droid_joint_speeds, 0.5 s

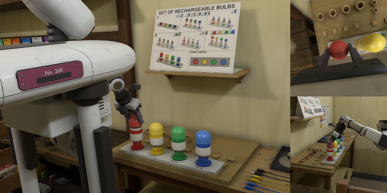R joints -92 93 72 129 94 80 -39, 660 162 966, 47 0 -88, 0 -100 0, 58. Torso joints 573. Base. Camera -325 -634 1378, 78 58 -23, 58 -81 -6

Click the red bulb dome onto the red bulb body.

[-0.01, -0.03, 0.06, 0.02, 0.06, -0.03, -0.01, 0.55, 0.000, 0.000, 0.000, 0.000]
